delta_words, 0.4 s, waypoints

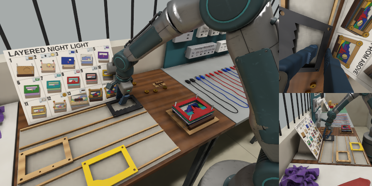R -77 479 620, -16 95 27, -47 -31 83, 25. Base. Camera 503, 3 59 81, 100 -5 0

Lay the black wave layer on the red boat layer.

R right 1 down 5 B500500500
